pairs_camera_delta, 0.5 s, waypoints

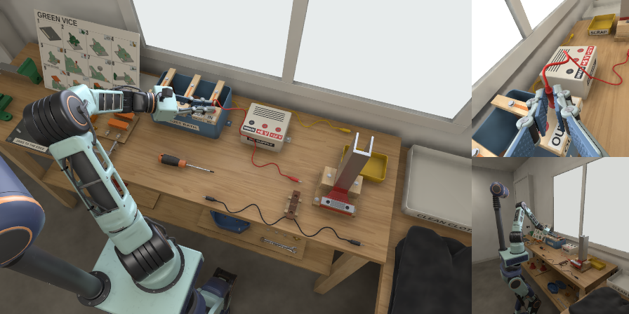R -94 -167 1162, 86 -1 50, 26 86 -43, 12. Base. Camera 1091, -1 -49 -87

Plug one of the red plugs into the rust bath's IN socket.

position x=+1 y=+8 z=+15 rotation rx=-0.3 ry=-0.4 rz=+0.2 grip=-12 | base forward=+0 left=+0 turn_left=+0.0
